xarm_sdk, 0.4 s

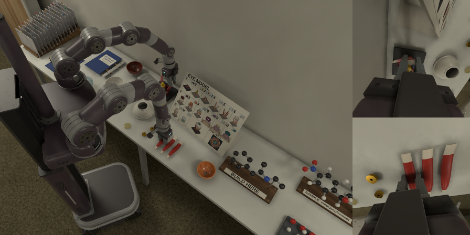R 428 -68 15, 0 0 -100, 49 -87 0, 25. L 590 222 141, 7 -15 -99, -87 -49 1, 21. Base. Camera 162 -811 1275, 25 55 -80, 93 -37 4
right.set_servo_cartesian([428.5, -68.4, 14.8, -179.9, -0.1, 29.5])
right.set_gripper_position(224)
left.set_servo_cartesian([590.3, 221.9, 141.2, 179.4, -9.6, -60.3])
left.set_gripper_position(191)
base.move(0.0, 0.0, 0.0)

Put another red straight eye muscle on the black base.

right.set_servo_cartesian([427.5, -68.7, 12.9, -179.8, 0.0, 29.6])
right.set_gripper_position(161)
left.set_servo_cartesian([590.2, 221.5, 135.5, 179.5, -9.6, -60.3])
left.set_gripper_position(290)
base.move(0.0, -0.1, 0.0)
